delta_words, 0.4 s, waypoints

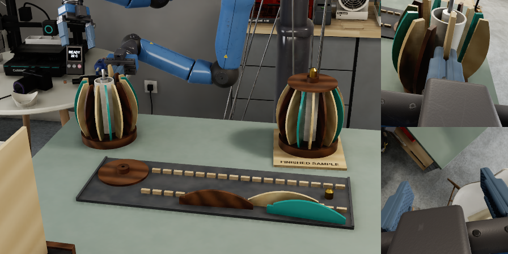R -377 521 1727, 14 85 -51, -66 -31 -69, 94. L -246 580 1537, -18 17 -97, -98 0 18, 5. Base. Camera 1593, -1 43 90, 100 2 0

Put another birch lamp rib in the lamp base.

R right 0 L down 12 tipaway 0 close 5 B500500500
